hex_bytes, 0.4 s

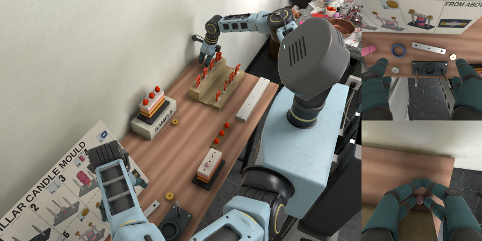R 86 954 1134, -17 98 7, 41 0 91, 0, tips 19 -5 131, 19 7 132, -19 10 131, -19 -18 131. L -179 770 340, 0 100 0, 52 0 86, 112, tips 19 66 131, 19 -66 131, -19 -66 131, -19 66 131. Base. Camera 974, -3 78 63, 100 3 0

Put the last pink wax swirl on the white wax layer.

87C80B5458617FD601FFF8007F17F980080E7FB800800800800800800803805800800800800000800800800800800800800800800800800800800800800
